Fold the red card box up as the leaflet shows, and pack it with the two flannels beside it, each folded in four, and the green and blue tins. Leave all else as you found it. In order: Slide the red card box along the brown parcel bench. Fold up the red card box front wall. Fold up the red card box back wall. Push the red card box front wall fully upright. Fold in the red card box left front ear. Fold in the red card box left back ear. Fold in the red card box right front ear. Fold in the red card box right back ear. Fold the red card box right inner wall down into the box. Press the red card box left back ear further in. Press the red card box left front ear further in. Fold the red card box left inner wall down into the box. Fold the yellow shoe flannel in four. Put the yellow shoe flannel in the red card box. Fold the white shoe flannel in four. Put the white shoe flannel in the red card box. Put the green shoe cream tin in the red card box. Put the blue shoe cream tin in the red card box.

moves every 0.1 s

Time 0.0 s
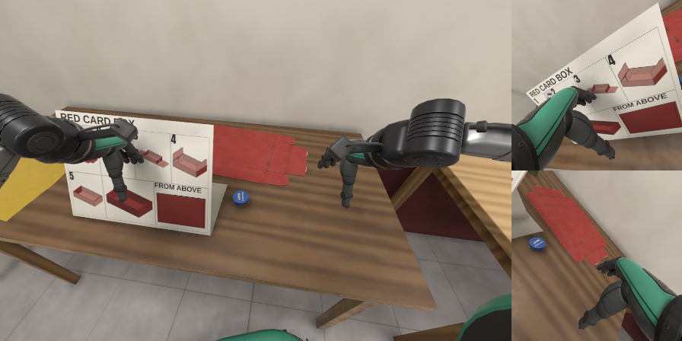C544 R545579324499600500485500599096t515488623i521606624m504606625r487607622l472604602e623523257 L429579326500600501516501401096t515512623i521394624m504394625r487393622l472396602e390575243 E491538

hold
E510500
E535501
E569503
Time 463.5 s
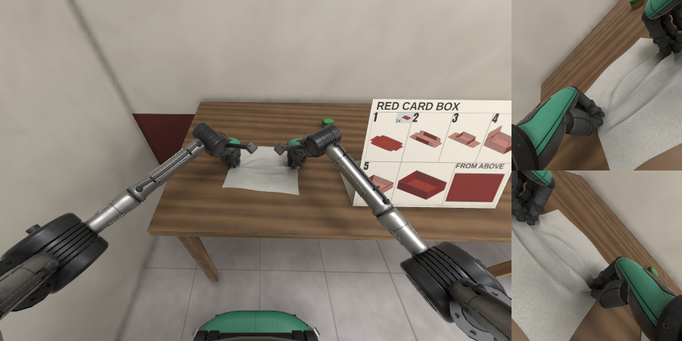C548 R531621366500600499480501598000t513542623i521550626m503549625r487547622l472549609e578588270 L480621367501600501478501403000t514457624i523446627m502453624r487453622l473451609e419580278 E500542

R501494500 L499493501
R502489500 L499488501
R501486499 L499486499
R501485500 L499486499
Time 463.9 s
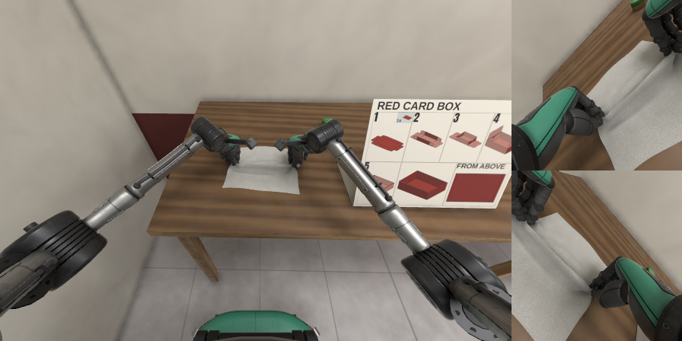C548 R531617365500600499480501598000t513543623i521550626m503549625r487547622l472549609e578587270 L480617366501600500478500403000t514457624i523446627m502453624r487453622l473451609e419579279 E500542

R501485501 L499485500500500501500
R501484501500501500500 L499484500
R500483500 L499483500
R500483500 L499483499
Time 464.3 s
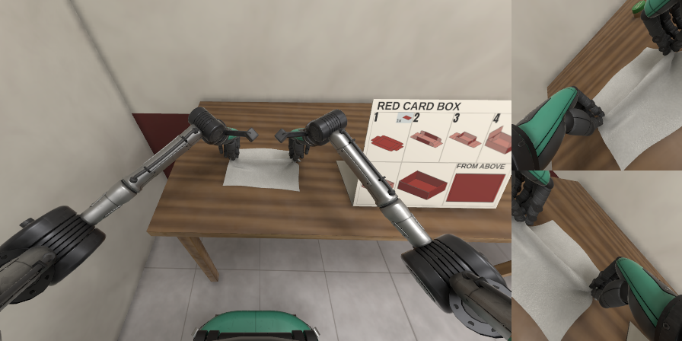C548 R531610365500600499480501598000t513543623i521550626m503549625r487547622l472549609e578586272 L480610366500600500478500403000t514456624i523446627m502453624r487453622l473451609e419577280 E500542

R500483500500500499500 L499483499
R500482500 L499483499499500501500
R500483500 L499483499
R500483500 L499483499
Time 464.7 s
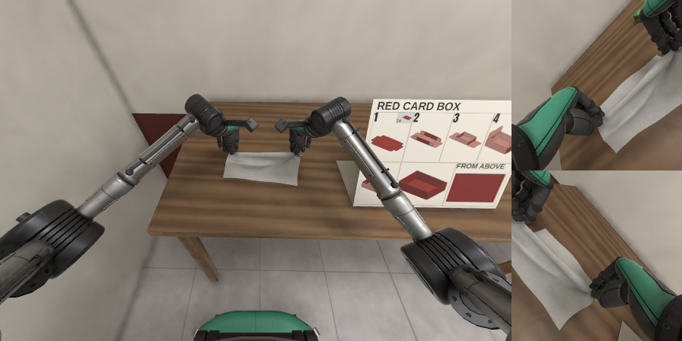C548 R531603365500600499480501598000t513543623i521550626m503549625r487547622l472549609e578584274 L480603366499600499478499402000t514456624i523446627m502453624r487453622l473451609e418575282 E500542

R500483500 L499483499
R500484500 L499483499
R500484500 L499485499
R500485499 L499486499
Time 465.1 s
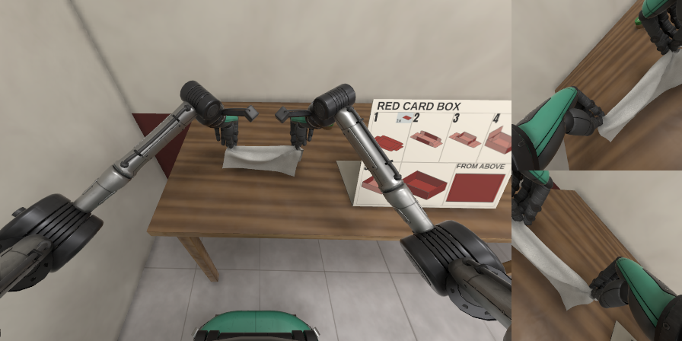C548 R531596365501600499480501598000t513543623i521550626m503549625r487547622l472549609e578582276 L480596365499600499478499402000t514456624i523446627m502453624r487453622l473451609e418573283 E500542

R500486499500501500500 L499486499
R501487500 L499487500
R501488500 L499489500
R500490500 L499490500
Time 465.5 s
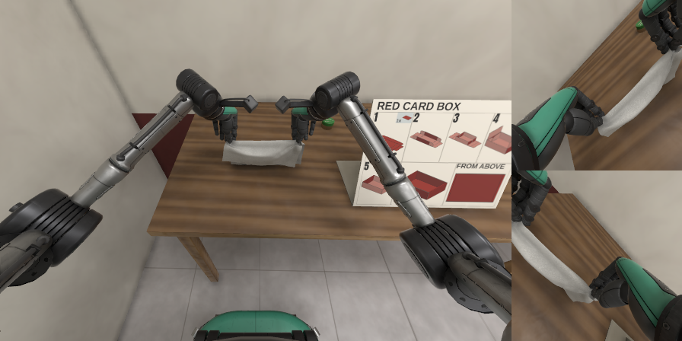C548 R530591365501600499481501598000t513543623i521550626m503549625r487547622l472549609e577580278 L479591365499600499478499402000t514456624i523446627m502453624r487453622l473451609e418571285 E500542

Lt506464479
R501498500
L500500499
hold
